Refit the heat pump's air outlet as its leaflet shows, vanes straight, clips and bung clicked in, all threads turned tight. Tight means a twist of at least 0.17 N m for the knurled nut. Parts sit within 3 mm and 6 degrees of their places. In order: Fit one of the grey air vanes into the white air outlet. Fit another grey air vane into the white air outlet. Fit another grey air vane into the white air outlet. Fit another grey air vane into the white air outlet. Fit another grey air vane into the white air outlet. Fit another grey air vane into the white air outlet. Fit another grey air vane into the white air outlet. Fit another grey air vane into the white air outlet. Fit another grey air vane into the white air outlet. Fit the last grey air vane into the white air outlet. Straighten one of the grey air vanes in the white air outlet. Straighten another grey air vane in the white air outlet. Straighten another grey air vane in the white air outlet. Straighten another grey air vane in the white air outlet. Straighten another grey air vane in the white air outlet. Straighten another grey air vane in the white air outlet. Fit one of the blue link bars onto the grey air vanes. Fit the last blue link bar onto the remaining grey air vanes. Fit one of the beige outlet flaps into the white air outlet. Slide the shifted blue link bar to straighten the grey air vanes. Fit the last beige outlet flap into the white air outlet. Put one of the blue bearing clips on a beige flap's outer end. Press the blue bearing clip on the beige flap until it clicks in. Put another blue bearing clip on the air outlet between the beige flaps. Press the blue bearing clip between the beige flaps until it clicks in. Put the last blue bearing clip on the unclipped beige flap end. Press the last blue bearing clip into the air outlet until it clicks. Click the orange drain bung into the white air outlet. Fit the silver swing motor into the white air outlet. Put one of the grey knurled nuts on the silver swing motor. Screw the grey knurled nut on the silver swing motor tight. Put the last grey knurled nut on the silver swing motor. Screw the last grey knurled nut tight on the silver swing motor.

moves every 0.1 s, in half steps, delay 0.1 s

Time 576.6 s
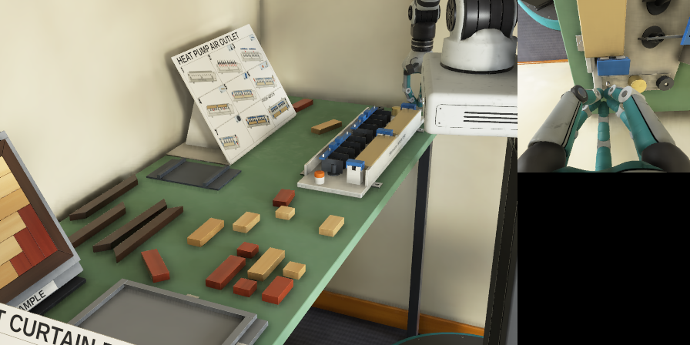C524 R610660731500600500482500598009t500488647i512496647m508511647r493510647l488496647e610517669

hold
R501498497500498500500
hold
hold
Rt500491500i491503496m505507500r495507500l492497500
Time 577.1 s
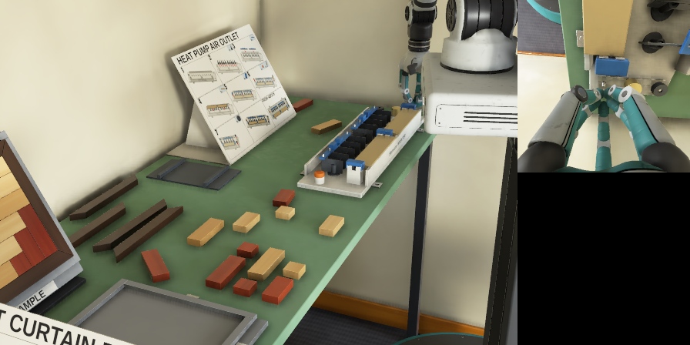C524 R609660732500600500475500597009t500488647i512496647m508511647r493510647l488496647e610517669

Rt500490500i483506489
Ri483506488m505507500r495507500l492498500
Ri484505487
Ri485505486
Ri488504486
